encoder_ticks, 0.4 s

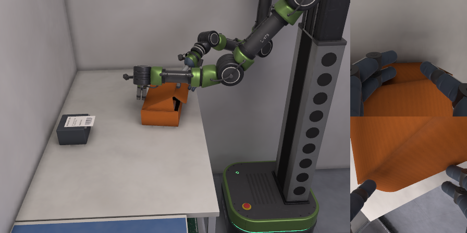R joints -32 -6 120 22 -48 159, 472 80 141, 31 36 -88, -58 -66 -48, 88, tips 0 -52 145, 12 55 146, -12 51 146. L joints -4 31 61 67 -85 86, 668 12 83, 11 -46 -88, -9 -89 45, 30, tips 0 24 145, 12 -23 147, -12 -23 146. Torso joints 653. Base. Camera 563 1494 892, -3 -84 -54, -100 4 -2
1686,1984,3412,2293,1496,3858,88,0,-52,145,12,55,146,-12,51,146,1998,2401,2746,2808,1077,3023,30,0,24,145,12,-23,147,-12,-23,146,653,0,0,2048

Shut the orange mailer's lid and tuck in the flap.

1733,1922,3407,2517,1636,3647,71,0,-52,145,12,42,147,-12,51,146,1997,2397,2752,2808,1079,3028,29,0,24,145,12,-22,147,-12,-23,147,653,0,0,2048
